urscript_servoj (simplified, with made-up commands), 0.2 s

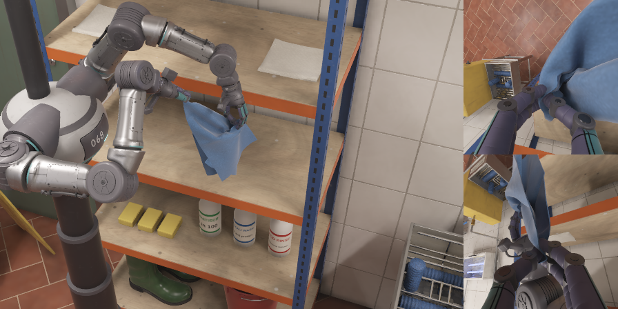R joints 90 1 138 100 72 97 116, 310 89 1516, 34 65 -68, -89 45 0, 0, tips 0 -2 97, 8 2 98, -8 -1 97. L joints 150 -13 -13 88 27 -53 -25, 410 170 1407, 25 -5 -97, -96 11 -26, 0, tips 0 7 96, 8 0 97, -8 -2 98. Torso joints 667. Camera 796 -934 2342, -26 70 -66, 94 35 1
right: servoj([1.5651, 0.0148, 2.4145, 1.7379, 1.2492, 1.6939, 2.0196])
right: rq_move(255)
right: set_thumb([0.000, -0.002, 0.097])
right: set_index([0.008, 0.002, 0.098])
right: set_middle([-0.008, -0.001, 0.097])
left: servoj([2.6211, -0.2223, -0.2335, 1.5284, 0.4753, -0.9249, -0.4298])
left: rq_move(255)
left: set_thumb([0.000, 0.007, 0.096])
left: set_index([0.008, 0.000, 0.097])
left: set_middle([-0.008, -0.002, 0.098])
set_torso([0.667])

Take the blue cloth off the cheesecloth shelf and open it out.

right: rq_move(253)
right: set_thumb([0.000, 0.015, 0.086])
right: set_index([0.008, -0.013, 0.090])
right: set_middle([-0.008, -0.013, 0.090])
left: rq_move(253)
left: set_thumb([0.000, -0.009, 0.088])
left: set_index([0.008, 0.011, 0.090])
left: set_middle([-0.008, 0.011, 0.090])
